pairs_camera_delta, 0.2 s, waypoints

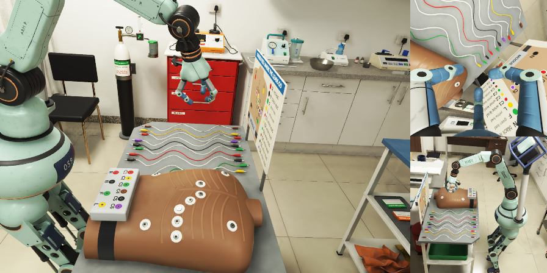R -12 -125 902, 18 72 67, 94 -33 10, 46, tips 0 -38 140, 24 14 133, -24 14 133. Base. Camera 631, 6 -86 -50

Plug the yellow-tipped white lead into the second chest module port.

position x=+23 y=+27 z=+12 rotation rx=+2.8 ry=+12.7 rz=+6.1 grip=-14 thumb thumb_x=+0 thumb_y=+11 thumb_z=-7 index index_x=-4 index_y=-2 index_z=+0 middle middle_x=+5 middle_y=-3 middle_z=+0 | base forward=+0 left=+1 turn_left=+0.0
